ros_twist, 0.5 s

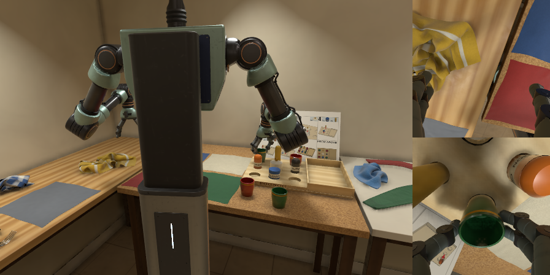R 439 -330 83, 18 11 -98, -52 85 0, 49, tips 0 -34 145, 12 31 146, -12 33 146. L 406 358 178, 0 0 -100, 0 -100 0, 126, tips 0 75 145, 12 -74 147, -12 -74 147. Base. Camera -780 -185 510, 95 11 -28, 11 -99 -2

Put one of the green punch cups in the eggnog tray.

right_twist: {linear: {x: 0.000, y: 0.000, z: -0.023}, angular: {x: 0.00, y: 0.00, z: 0.00}}
right_gripper: {position: 0.034}
right_thumb: {thumb_x: 0.000, thumb_y: 0.000, thumb_z: 0.000}
right_index: {index_x: 0.000, index_y: 0.000, index_z: 0.000}
right_middle: {middle_x: 0.000, middle_y: 0.000, middle_z: 0.000}
left_twist: {linear: {x: 0.000, y: 0.000, z: 0.000}, angular: {x: 0.00, y: 0.00, z: 0.00}}
left_gripper: {position: 0.126}
left_thumb: {thumb_x: 0.000, thumb_y: 0.000, thumb_z: 0.000}
left_index: {index_x: 0.000, index_y: 0.000, index_z: 0.000}
left_middle: {middle_x: 0.000, middle_y: 0.000, middle_z: 0.000}
cmd_vel: {linear: {x: 0.000, y: 0.000}, angular: {z: 0.000}}
